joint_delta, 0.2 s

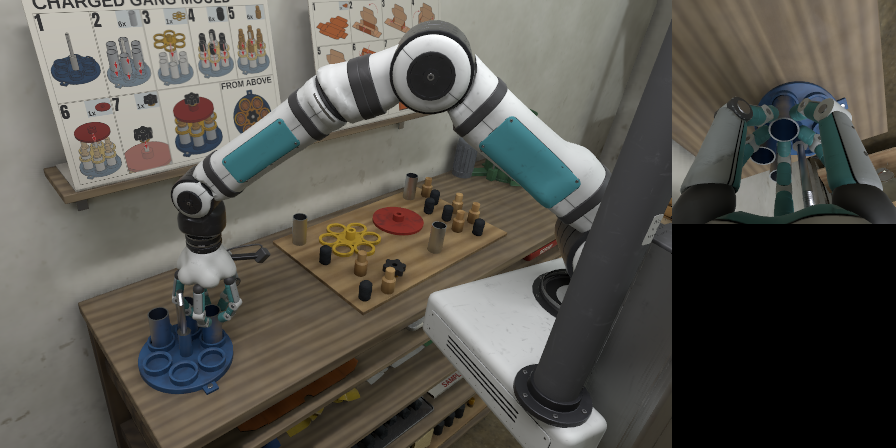R joints -54 46 84 -1 50 -59, 422 497 87, 0 -1 -100, -40 92 -1, 32, tips 0 -24 145, 23 -8 146, 14 19 145, -14 20 146, -23 -8 146. Torso joints 740. Base. Camera -305 629 723, 76 -40 -52, -42 -90 7

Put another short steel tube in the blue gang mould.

R499501499500500501502t500499500i502500499m500501500r500501499l499500500 B500500500
